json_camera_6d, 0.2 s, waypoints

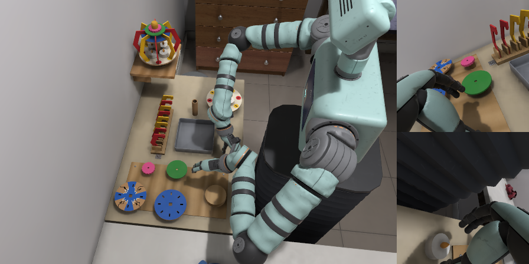R 128 99 1199, -15 68 71, 68 60 -43, 56, tips 13 5 105, 18 73 105, 4 74 106. L 28 133 1124, -12 28 95, 98 -9 15, 72, tips 13 3 105, 18 -82 106, 4 -82 106. Base. Camera 1082, 0 -58 -81
{"right": {"position": [0.128, 0.099, 1.199], "rotation": [0.721, -0.419, 0.552, 0.677, 0.597, -0.431], "gripper": 0.056, "thumb": [0.013, 0.005, 0.105], "index": [0.018, 0.073, 0.105], "middle": [0.004, 0.074, 0.106]}, "left": {"position": [0.028, 0.133, 1.124], "rotation": [-0.130, -0.956, 0.263, 0.984, -0.093, 0.151], "gripper": 0.072, "thumb": [0.013, 0.003, 0.105], "index": [0.018, -0.082, 0.106], "middle": [0.004, -0.082, 0.106]}, "base": [0.000, 0.000, 0.000]}

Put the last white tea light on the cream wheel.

{"right": {"position": [0.128, 0.098, 1.200], "rotation": [0.721, -0.419, 0.552, 0.677, 0.597, -0.431], "gripper": 0.056, "thumb": [0.013, 0.005, 0.105], "index": [0.018, 0.073, 0.105], "middle": [0.004, 0.074, 0.106]}, "left": {"position": [0.029, 0.133, 1.124], "rotation": [-0.130, -0.956, 0.262, 0.984, -0.093, 0.151], "gripper": 0.072, "thumb": [0.013, 0.003, 0.105], "index": [0.018, -0.082, 0.106], "middle": [0.004, -0.082, 0.106]}, "base": [0.000, 0.000, -0.001]}
